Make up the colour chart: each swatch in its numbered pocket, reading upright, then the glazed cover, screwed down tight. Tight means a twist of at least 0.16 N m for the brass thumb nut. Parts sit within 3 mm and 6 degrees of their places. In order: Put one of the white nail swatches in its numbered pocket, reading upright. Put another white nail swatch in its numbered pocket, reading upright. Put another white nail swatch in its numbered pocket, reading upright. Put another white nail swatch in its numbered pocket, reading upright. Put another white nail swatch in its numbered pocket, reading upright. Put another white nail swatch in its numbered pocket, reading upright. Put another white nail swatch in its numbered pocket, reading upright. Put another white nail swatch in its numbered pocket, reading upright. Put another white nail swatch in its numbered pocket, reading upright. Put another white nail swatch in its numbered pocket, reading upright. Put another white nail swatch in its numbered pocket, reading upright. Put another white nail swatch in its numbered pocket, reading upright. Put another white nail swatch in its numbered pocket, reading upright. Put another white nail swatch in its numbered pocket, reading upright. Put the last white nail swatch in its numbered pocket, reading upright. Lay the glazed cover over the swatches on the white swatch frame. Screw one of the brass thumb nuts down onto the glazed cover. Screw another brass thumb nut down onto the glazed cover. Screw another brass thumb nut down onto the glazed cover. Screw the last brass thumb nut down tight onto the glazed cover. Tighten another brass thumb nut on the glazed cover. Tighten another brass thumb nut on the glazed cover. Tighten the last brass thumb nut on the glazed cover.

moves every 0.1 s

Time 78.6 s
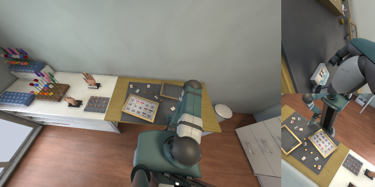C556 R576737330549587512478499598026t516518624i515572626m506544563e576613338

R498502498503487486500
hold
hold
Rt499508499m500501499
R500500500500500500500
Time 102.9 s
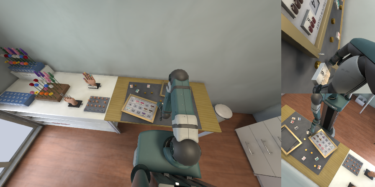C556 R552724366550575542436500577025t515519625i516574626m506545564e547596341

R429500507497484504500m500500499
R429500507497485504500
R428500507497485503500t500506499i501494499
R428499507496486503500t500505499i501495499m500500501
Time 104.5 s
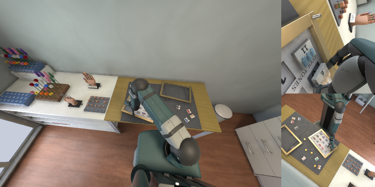C556 R468732373518586548406500535025t515519624i515573626m506545564e497599326

hold
R500502498502497499500
R500503497504496498500
R500504497504496499500
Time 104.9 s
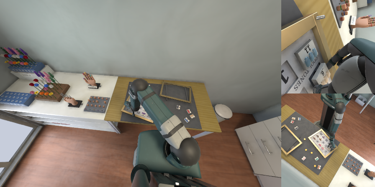C556 R468733373517584551405500532025t515519624i515573626m506545564e497600326

R500504498
R500503499
R499501500
hold
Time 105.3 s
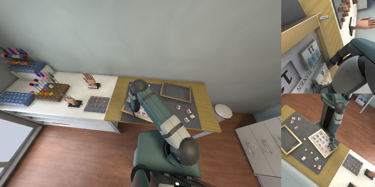C556 R468734372517583553405500531025t515519624i515573626m506545564e497601326

R500500499
hold
hold
R501497499
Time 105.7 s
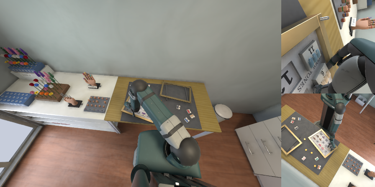C556 R468734372517583553405500531025t515519624i515574626m506545564e496601326

R501495498
R501497498
R501502499
R501504500
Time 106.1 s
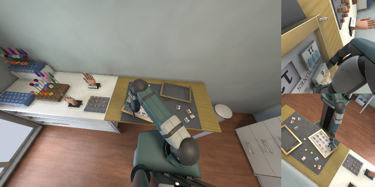C556 R468734372517583552405500531025t515519624i515574626m506545564e497601326

R500503500
R500501499
hold
hold
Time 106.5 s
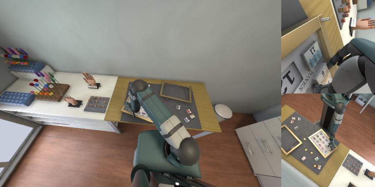C556 R468734371517583553405500531025t515519624i515574626m506545564e496601326

hold
R500499502
R499497504
hold
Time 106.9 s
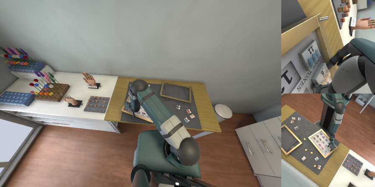C556 R468734372517583553405500531025t515519624i515574626m506545564e497601326

R500499502
R501501501
R501502500
hold
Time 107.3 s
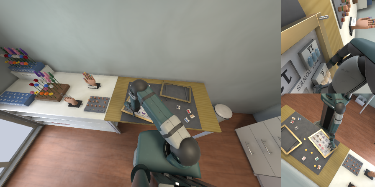C556 R468734372517583552405500531025t515519624i515574626m506545564e497601326

hold
R500500500
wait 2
R500500500t500504499i501495499
Rt499500500i500499500
Rt500498500i500502500
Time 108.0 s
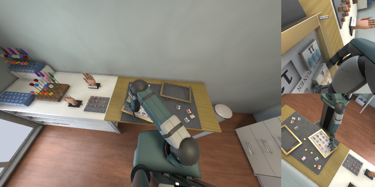C556 R468734372517583553405500531027t515518624i515574626m506545564e497601326

Rt500496500i500505500
hold
Rm500500501
Rt500499500m500499504
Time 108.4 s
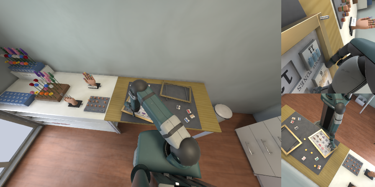C556 R468734372517583553405500531032t515515624i515578626m506544564e497601326

hold
Ri500501500
hold
R500498500
R500496500i500502500
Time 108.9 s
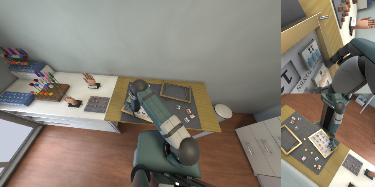C556 R468734372517583553405500531032t515514624i515578625m506544567e497601326

R500494500i500501500m500500501
R500493500t500501500m500500504
R500494500i500499500m500500505
Rm500500505
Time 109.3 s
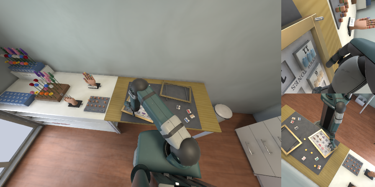C556 R468731372517583553405500531031t515515624i515579626m506543572e497599326

R501499500
hold
Rm500500501
hold
R500498500t500496500i500504500
R502491500500500500500
R507483500499501500500
